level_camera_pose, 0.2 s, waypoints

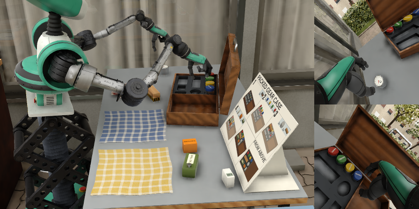R 182 728 1696, 13 99 2, 98 -14 11, 48, tips 15 15 125, 24 78 126, 7 79 126, -10 40 66, -22 39 59. L 6 727 2091, 5 100 0, -100 5 -6, 63, tips 15 -8 124, 24 -86 125, 6 -85 126, -10 -41 66, -22 -39 59. Base. Camera 1702, -1 46 89, 100 3 0
R546682674513599502598486511048t500500500i500500500m500500500r500500500l500500500 L501682773505600500400505494063t500500500i500500500m500500500r500500500l500500500 B500500500

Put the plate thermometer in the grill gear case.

R543682661513599501599487511048m500501500 L502683773505600500400505494064i500499500
